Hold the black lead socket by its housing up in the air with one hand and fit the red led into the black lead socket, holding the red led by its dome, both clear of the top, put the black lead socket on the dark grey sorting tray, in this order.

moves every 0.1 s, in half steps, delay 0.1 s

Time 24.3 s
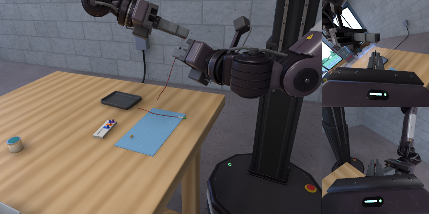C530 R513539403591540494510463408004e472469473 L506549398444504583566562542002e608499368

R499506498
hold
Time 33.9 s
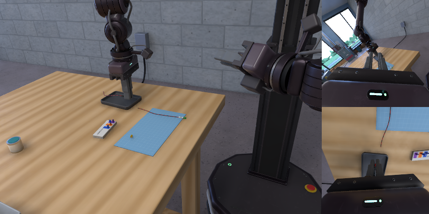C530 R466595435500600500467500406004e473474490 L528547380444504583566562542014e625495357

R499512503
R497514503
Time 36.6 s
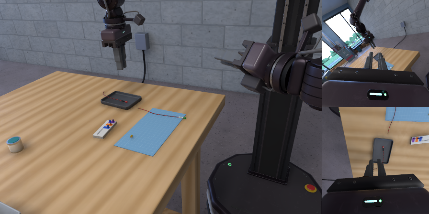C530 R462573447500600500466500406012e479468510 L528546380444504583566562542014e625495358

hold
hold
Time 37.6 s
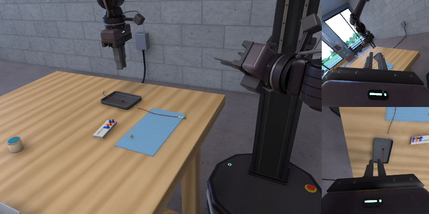C530 R462573447500600500466500406012e479468510 L528547380444504583566562542014e625495358

hold
hold
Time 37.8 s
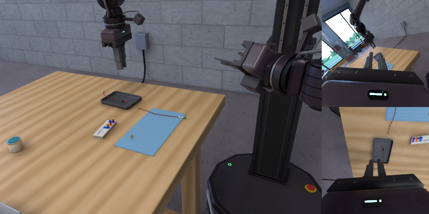C530 R462573447500600500466500406012e479468510 L528547380444504583566562542014e625495358

done
